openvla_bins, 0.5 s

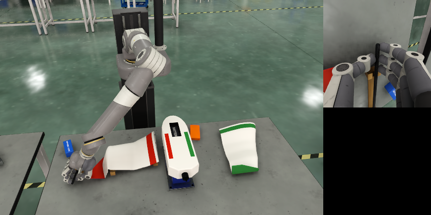R -411 328 1163, -47 70 53, -88 -40 -25, 4, tips 0 -15 175, 30 13 178, 0 12 178, -30 12 178. Base. Camera 981, -2 -81 -59

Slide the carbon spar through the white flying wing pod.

175 81 101 128 112 107 0 128 128 128 128 128 128 128 128 128 128 128 128 128 128 128
